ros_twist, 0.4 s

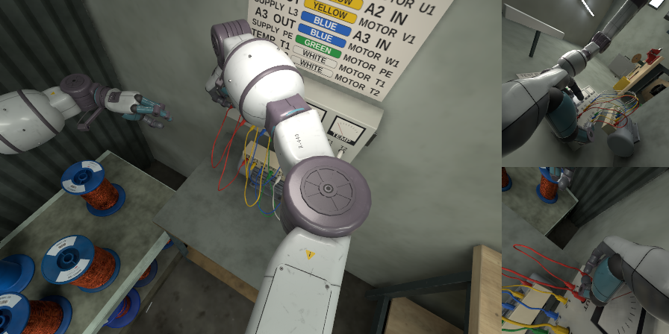R 853 191 296, 25 -41 -88, 4 91 -41, 0, tips 25 45 134, 28 70 136, 9 56 79. L 671 324 302, 41 -71 -58, 1 64 -77, 39, tips 23 -18 143, 22 -98 145, 9 -55 92. Base. Camera 336 -116 879, 49 20 -85, 49 -87 8

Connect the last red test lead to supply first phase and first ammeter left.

right_twist: {linear: {x: 0.002, y: 0.003, z: 0.000}, angular: {x: 0.02, y: -0.22, z: 0.03}}
right_gripper: {position: 0.000}
right_thumb: {thumb_x: 0.000, thumb_y: 0.000, thumb_z: 0.000}
right_index: {index_x: 0.000, index_y: 0.000, index_z: 0.000}
right_middle: {middle_x: 0.000, middle_y: 0.000, middle_z: 0.000}
left_twist: {linear: {x: 0.000, y: 0.000, z: 0.000}, angular: {x: 0.00, y: 0.00, z: 0.00}}
left_gripper: {position: 0.038}
left_thumb: {thumb_x: 0.000, thumb_y: 0.000, thumb_z: 0.000}
left_index: {index_x: 0.000, index_y: 0.000, index_z: 0.000}
left_middle: {middle_x: 0.000, middle_y: 0.000, middle_z: 0.000}
cmd_vel: {linear: {x: 0.000, y: 0.000}, angular: {z: 0.000}}
